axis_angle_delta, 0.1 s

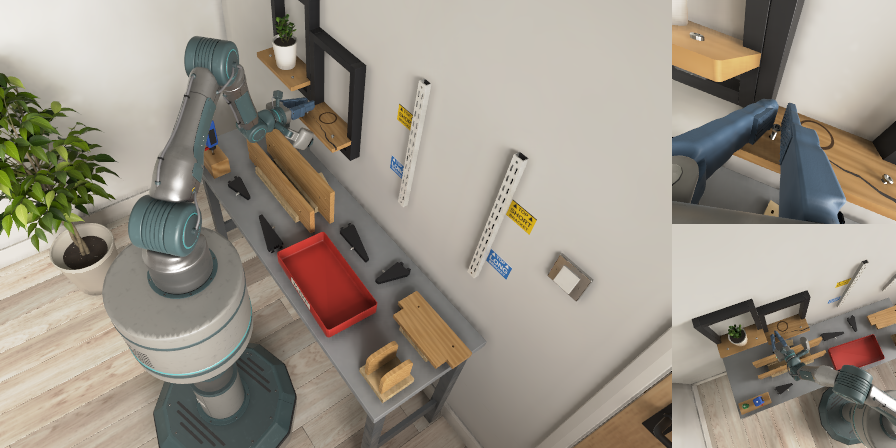R 756 188 310, 98 -13 -17, -13 -99 0, 10. Base. Camera -306 -725 1373, 51 38 -77, 61 -79 2

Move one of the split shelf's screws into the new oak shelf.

position: -1.7 0.1 1.2; rotation: 0.51 -0.63 -0.59 0.1; gripper: 0.8
